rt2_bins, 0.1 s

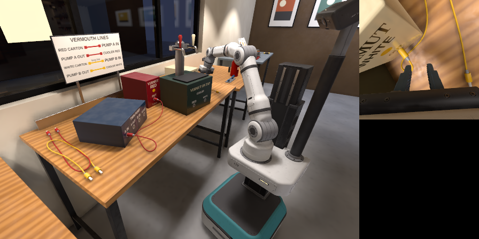R -151 -615 102, 10 -24 -97, -94 29 -17, 31. Base. Camera 866 286 507, -57 -66 -49, -76 65 0

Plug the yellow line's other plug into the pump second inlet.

0 125 131 130 134 125 108 184 128 128 128
